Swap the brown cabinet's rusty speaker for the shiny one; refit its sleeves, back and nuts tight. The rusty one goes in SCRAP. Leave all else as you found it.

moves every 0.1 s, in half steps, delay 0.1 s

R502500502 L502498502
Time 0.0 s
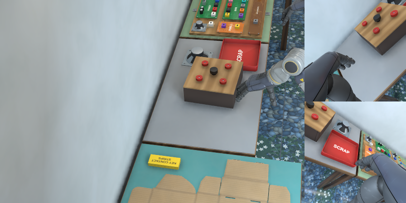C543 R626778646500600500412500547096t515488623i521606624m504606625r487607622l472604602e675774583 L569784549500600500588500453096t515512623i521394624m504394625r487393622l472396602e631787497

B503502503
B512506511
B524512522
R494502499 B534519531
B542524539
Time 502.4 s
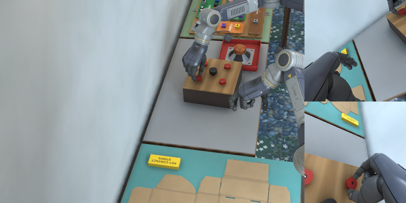C543 R521800604500600501430501428010t513528624i515563625m506543569r490540561l479540556e602751667 L560777532500600500599500483084t515503625i524404625m507404625r490460566l479461559e592755455

R505498495498576500500
R503498495500574502500m500500497r500501497l500501498
R503498494500578500500
R503498494500588500500e461478455
R501498494500596500500t506513497m500501498r499501499l500501498
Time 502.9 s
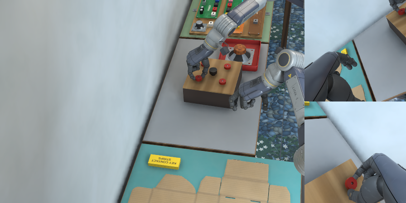C543 R521801605501600500400501493010t513528624i515563625m507543565r490541557l479541552e600743666 L560777532500600500599500483084t515503625i524404625m507404625r490460566l479461559e592755455

R499496494500602502500e444494419
R499496492500606502500
R497496492502608500500m500501499r500502499e449506396
R497498494502606500500e458506391
R497496494502586502500
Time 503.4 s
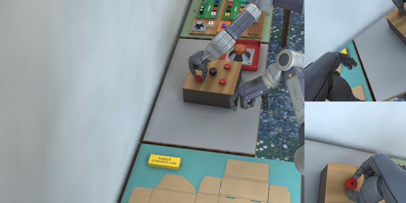C543 R522800605501600499438501579011t512528624i515563625m507545563r490542556l478542551e587742645 L560777532500600500599500483084t515503625i524404625m507404625r490460566l479461559e592755455

R500496498502560502500t504510498i501491498
R500498500500518502500t501503499i500497499
R500498500500476500500t499499500i500500499r500499500
R498496502500436500500t499497500i500501500e516488556
R498496502500406502500t499496500i500502500
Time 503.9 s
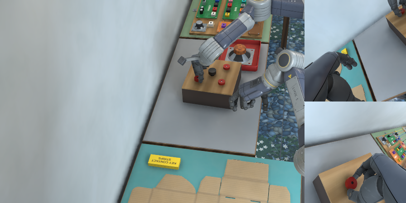C543 R521801604501600500470500595012t513528624i515565625m507545562r490543556l478542550e583743635 L560777532500600500599500483084t515503625i524404625m507404625r490460566l479461559e592755455

R502498502498394502500t500495500i500503500e540486595
R504500501498392500500t501497500i500504500m500499505r500498503l501498502
R504498501500394500500t502498500m500499506r500498506l501498505e552500586
R502498500500398500500i500502500m500500506r500499505l500499504e548502568
R500498502498410500500i500501500m500500506l500499503e542500553 Le500496500
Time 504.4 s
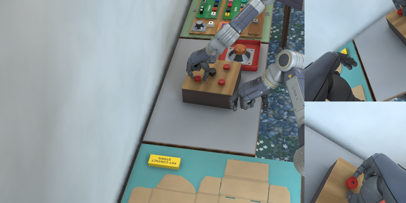C543 R521800604500600500404500528020t514522624i515570625m507544566r490540559l479540553e594741659 L560777532500600500599500483084t515503625i524404625m507404625r490460566l479461559e592755455

R500498502498420500500m500500502r500500502l500500503
R500498502498426502500m500500502r500500502l500500503
R500498502498428502500m499500502r500500502l500500503
R501500504500428500500r500500502e502540500
R502500502500426500500m500500502r500500502
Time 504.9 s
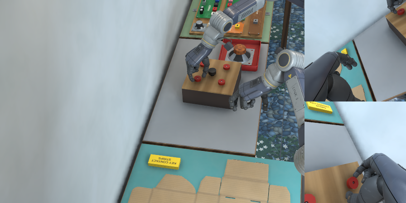C543 R521800604500600500412500453021t514522624i515571625m506544572r490540563l478540558e602746669 L560777532500600500599500483084t515503625i524404625m507404625r490460566l479461559e592754454

R502500500500420500500r500500502
R502500500500416502500
R502500500500414502500m500500501
R502500500502412500500
R502498500502414500500t501503500i500496500
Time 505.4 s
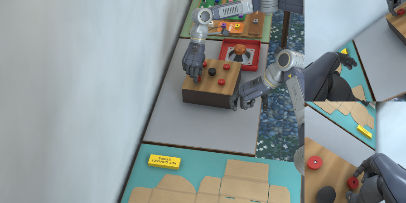C543 R521800604500600500469500405021t514522624i515571625m506544574r490540566l478539559e596755660 L560777532500600500599500483084t515503625i524404625m507404625r490460566l479461559e592754454

R502498500500426502500t501504500
R504498499500446502500i500495500
R504498501500484500500t500503500i500495500
R503498504500522500500t500503500e512504531
R503500506502554500500t500501500
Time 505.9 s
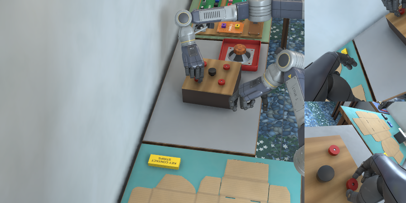C543 R521800603500600499524499403014t515526624i515566625m506544574r490540566l478539559e586751641 L560777532500600500599500483084t515503625i524404625m507404625r490460566l479461559e592754454

R505500505502576500500t501505499i501493498m500500498r500500499l501500499
R503500504500586500500t501510497i502487496m500500497r500500497l501500497e556514585
R501500504498590502500t501511497i502486496m500500497
R501498504498590502500t501512497i502485496m500500497r500500497l501500497
R501498504498584502500m500500497r500500497e530472540
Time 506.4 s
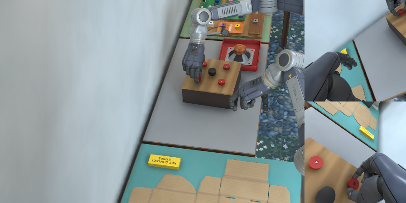C543 R521800603500600500457500410010t515529623i516565625m507544571r490540563l479539557e598754663 L560777532500600500599500483084t515503625i524404625m507404625r490460566l479461559e592754454

R501498506500578500500m500500497r500500497l500500498
R503498506500576500500m500500497r500500497l500500498
R501500506500576502500t501510497m500500497r500500497l500500498e496470499 Le498500502
R501500506500578502500
R503498506502580500500m500500497r500501498l500501498
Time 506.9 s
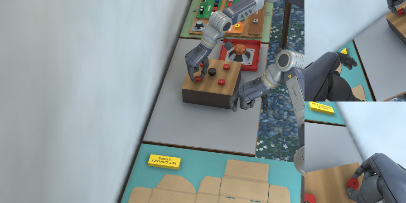C543 R521800603500600499407500463010t515530624i516565626m507544567r491540559l479540553e602745668 L560777532500600500599500483084t515503625i524404625m507404625r490460566l479461559e592754454

R503498506502588500500e461478455
R503500506502598500500
R503498506500604500500m500501499r499501499l500501499e449490424
R503498506502608500500
R505498505502610500500
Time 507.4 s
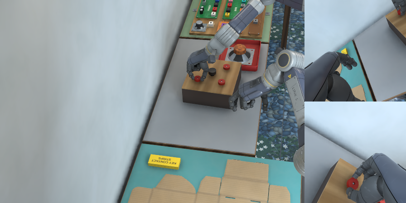C543 R521800603500600499412501547010t516529623i516565626m507544563r490541557l479541551e592741655 L560777532500600500599500483084t515503625i524404625m507404625r490460566l479461559e592755455

R505498505502606500500r500502499e460512401
R507498505502588500500
R508498503502564500500
R508498503502534500500
Rt498513497
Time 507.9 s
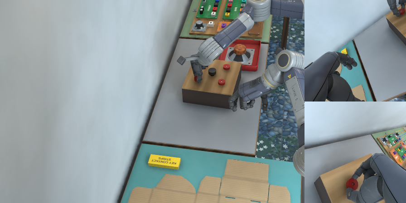C543 R520800604499600500478500598011t517528624i516564625m507545563r490543556l478541551e583744632 L560777532500600500599500483084t515503625i524404625m507404625r490460566l479461559e592754455

R506498503500502498500
hold
hold
R506500501500484500500t498510498i501490497
R504500501500464500500t499503499i500497499e506492531
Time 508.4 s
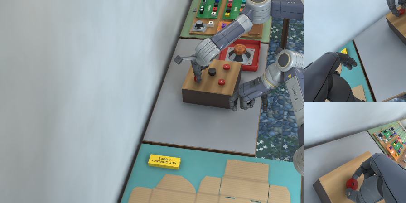C543 R520800604500600500483500598011t517528624i516564625m507545563r490543556l478541551e582744631 L560777532500600500599500483084t515503625i524404625m507404625r490460566l479461559e592754454

R504500501500434500500t500499500i500501500
R504502501500406500500t499497500i500501500e528488585
R504500501500392502500t499496500i500502500
R502500500498390502500t500495500i501503500e548494594
R502500500498392500500t499496500i500505499m500499505r500498504l500500503
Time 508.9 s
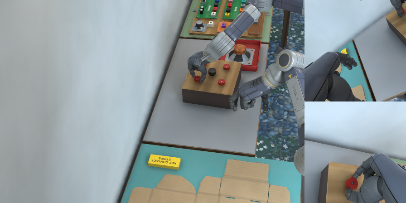C543 R521801604500600500423500564016t517525624i515567626m507545563r490543556l478541551e589741649 L560777532500600500599500483084t515503625i524404625m507404625r490460566l479461559e592754454

R502498502500396500500t499499500m500500506r500499504l500499503e552502571
R502498502500408500500t498500500i499502500m500500506r500498507l501498506e544498554
R500496502498420500500m500500506l500499504
R500498502498424500500r500500503l500500503
R500500500498426502500m499499503r500500502l500500502
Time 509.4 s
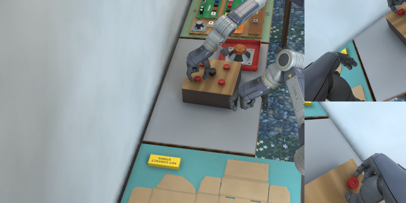C543 R521801603501600500403501477021t515522624i515572625m507544571r490540563l479540556e601742667 L560777532500600500599500483084t515503625i524404625m507404625r490460566l479461559e592754454

R500498502500428502500r500500502e502536500
R502498502500428500500m500500501
R502498500500422500500r500500501l501500501
R502500500500418502500
R502500500500416502500
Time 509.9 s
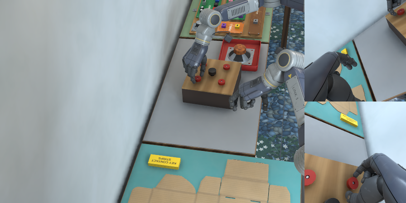C543 R521801604500600500441500419020t515522624i515572625m506544574r490541565l479539559e600752666 L560777532500600500599500483084t515503625i524404625m507404625r490460566l479461559e592754454

R502500500502414500500
R502500500502414500500t500503500i500496500
R502498500500426502500t500504500i500495500
R504498499500446502500t500504500i500495500
R504498501500484500500t500503500i500495500
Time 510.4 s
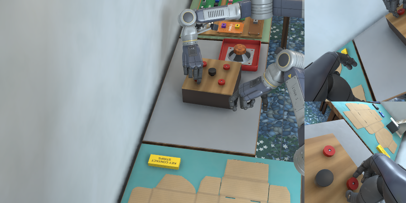C543 R520801603500600500515500401017t515525624i515569626m506544574r490541566l479540559e587752645 L560777532500600500599500483084t515503625i524404625m507404625r490460566l479461559e592754454

R505498503500522500500t500503500i500496500
R503500506502554500500t500502499i500497499e535516574
R503500504502576500500t501507498i501493497m500500498r500500498l500500499
R505500503500584500500t502511497i502487496m500500497r500500497l500500497e554512585
R503498504498588502500t502512497i502486496m500500497
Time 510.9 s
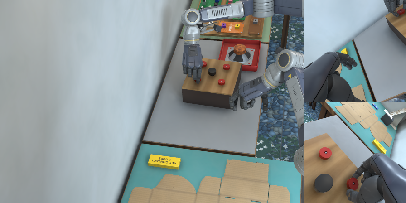C543 R521801603500600501489501401012t515527624i515565625m507544574r490541565l479540559e592754654 L560777532500600500599500483084t515503625i524404625m507404625r490460566l479461559e592754454

R502498502498590502500m500500497r500500497l501500498
R502498502498586500500m500500497r500500497l501501498e530472540
R502498502500578500500m500500497l500500498
R504498501500576500500m500500497r500500497l500500498e505468509
R504498501500576502500
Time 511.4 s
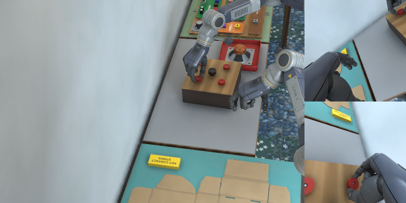C543 R521801603500600500421500439011t515528623i515565625m507544568r490540561l479540555e602749668 L560777532500600500599500483084t515503625i524404625m507404625r490460566l479461559e592754454

R502498502500576502500t502510498m500500497r500501497l500501498
R502498502500578500500
R502498502500588500500m500500497l500501498e461478455
R504498501502598500500m500501498r499501499
R502498502502604500500e446492421
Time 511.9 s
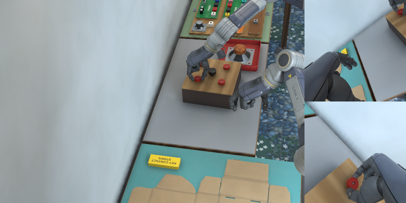C543 R521801603500600499400500510011t515529624i515565625m507544564r490541557l479541552e597742663 L560777532500600500599500483084t515503625i524404625m507404625r490460566l479461559e592754454

R502498502502608500500
R502498502502608500500r500501499l500501500e452506400
R504498499502604500500
R504498499502586500500
R504498499502558500500t500508498i501490497
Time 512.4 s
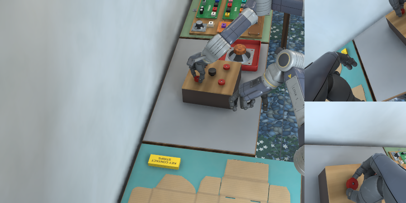C543 R521801604500600499455501589012t516528624i515565625m507545563r490543556l478542551e584743639 L560777532500600500599500483084t515503625i524404625m507404625r490460566l479461559e592754454

R504498501500516500500t500503499i500497499e496496482
R504498501500474502500t500499500i500501500
R502496502500434502500t500497500i500502500
R500498502500406500500t500496500i501502500e528486585
R502500502500394500500t500496500i501503500
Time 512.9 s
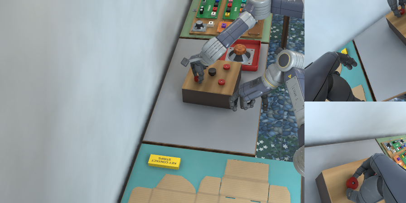C543 R521801603500600500455500589014t516527624i515567625m507545563r490543556l478542551e584743639 L560777532500600500599500483084t515503625i524404625m507404625r490460566l479461559e592755455

R504500501500392500500i500502500e548498594
R502500502498392500500i500502500m500499503r500499502l500499502e555502589
R502498502498394500500t499499500m500499507r500497503l500499503e553502573
R502496502498406500500m500498507r500498506l501498505e542502555 Le500498498
R500498502498420502500i499501500m499500506r500499504l500499503 Le497506505
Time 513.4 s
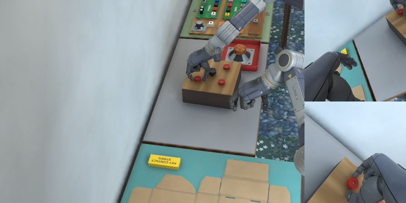C543 R521801603501600500400501508019t516523624i516570625m507544566r490541558l478541553e597741663 L560777532500600500599500483084t515503625i524404625m507404625r490460566l479461559e592754454

R500498502498426502500m499500504
R500498500498426500500m500500502r500500502l500500502
R500498502500428500500m500500502r500500502
R502498502500426502500r500500502
R502500500500422502500r500500502l501500501e480534473
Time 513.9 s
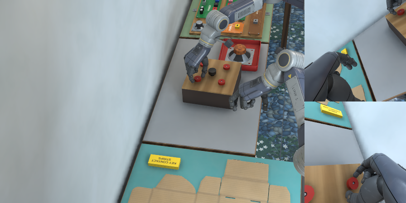C543 R521801604500600500420500440019t515523624i515572625m506543573r490540563l478540557e602749668 L560777532500600500599500483084t515503625i524404625m507404625r490460566l479461559e592755455

R502500500500418500500r500500502
R502498500500416500500l500500501
R502500500502414502500l500499501
R502500500502414502500t500503500i500496500
R502498500500426500500i500495500
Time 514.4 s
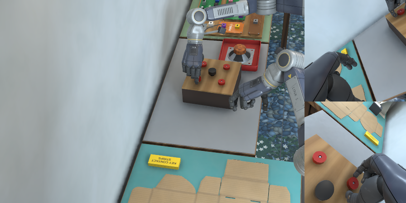C543 R521801604500600500486500401020t515523624i515572625m506543574r490540566l478540559e593754655 L560777532500600500599500483084t515503625i524404625m507404625r490460566l479461559e592755455

R504498499500446500500t500503500i500495500
R504498501500484502500t500503500i500495500
R503498504502524500500i500496500
R503500506502556500500t500502500e535520574
R503500504500574500500t501506499i501493498m500500498r500501498l501500499
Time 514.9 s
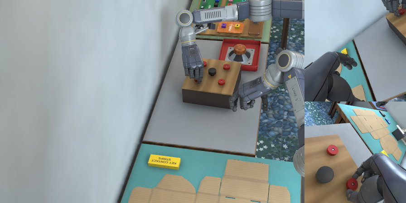C543 R520801603500600500517500401013t515526624i515566626m506543574r490540566l478539559e587752644 L560777532500600500599500483084t515503625i524404625m507404625r490460566l479461559e592755455

R505500503498584500500t501511497i502488496m500500497r500500497l501500497e554514585
R503500504500588502500t502512497i502487496m500500497r500500497
R502498502500590502500t502513497i502485496m500500497r500500497l501500497
R502498502498584500500m500500497r500500497e530474540
R502498502498578500500m500500497r500500497l500500498
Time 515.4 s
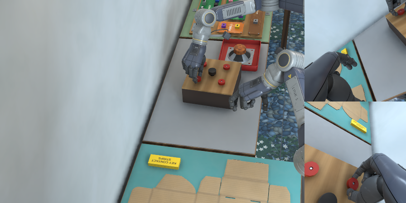C543 R521801603500600501442501418011t515528624i515565625m506543570r490540562l479539556e600754665 L560777532500600500599500483084t515503625i524404625m507404625r490460566l479461559e592755455

R504500501500576500500m500500497r500500497l500500498e508466513
R504498501500576502500
R502498502500576500500m500500497r500501498l500501498
R502500502500578500500
R502500502502588500500
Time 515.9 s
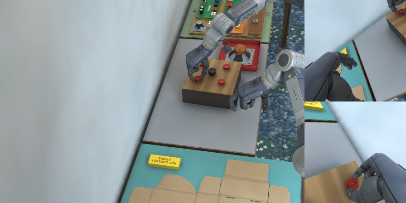C543 R521801603500600499403500477011t515529624i515565626m506543566r490540558l479540553e601745667 L560777532500600500599500483084t515503625i524404625m507404625r490460566l479461559e591755455

R502498502502598500500t502511497m500501498r499501499l500501499
R502498502502604500500e446488421
R502500502502608500500
R502498502502610500500i502485495m500501500r500501499l500501499
R504498501502606500500e459510397
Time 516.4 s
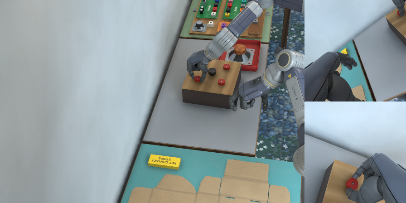C543 R520801604500600499423501564011t516528624i515565626m506544563r490541557l478541551e589742650 L560777532500600500599500483084t515503625i524404625m507404625r490460566l479461559e592755455

R504498499502586500500
R504498499502560500500
R506498499500532500500
hold
hold
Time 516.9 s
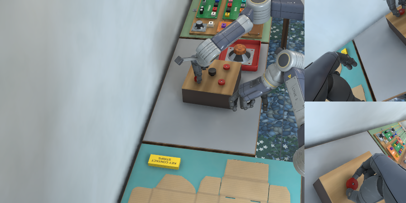C543 R521801604500600500483500598012t516528624i515564625m506545563r490542556l478542551e582745631 L560777532500600500599500483084t515503625i524404625m507404625r490460566l479461559e592755455

R502498500500484500500t500509498i502490497r500501500
R502498500500462500500t500503499i501496499
R502498500500434500500t500499500i500501500r500499500e517486562
R500498502500412500500t500497500i500501500r500499500
R502498502500402500500t499496500i500502500e537492590
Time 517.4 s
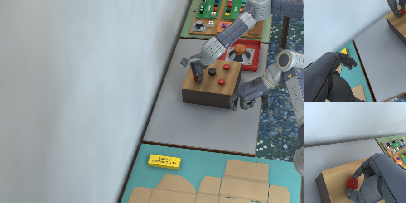C543 R520801603500600500456500590013t517528624i515566625m506545563r490543556l478542551e584743638 L560777532500600500599500483084t515503625i524404625m507404625r490460566l479461559e592755455

R502500502500400500500t499495500i500503500e543496589
R502500502498400500500t500498500i500503500e550498582
R504498501498402500500t500499500m500499502r500500502l500499501
R502498502500408500500t499499500i500502500m500499505r500500504l500498504e545510560
R500498502498416500500m500500506r500497504l501497504e532504540
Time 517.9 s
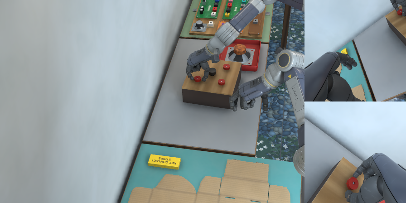C543 R521801603501600500401501516019t516523624i515570625m506545564r490542557l478542551e596742661 L560777532500600500599500483084t515503625i524404625m507404625r490460566l479461559e592755455

R500498502498426502500m500500506r500499506l501499505
R500498502498438502500m500499505
R500500502498456500500m500499504r500501503l500500503e507516507
R502500500500480500500m500500502r500500502
R502498500m500500502r500500502l500500502
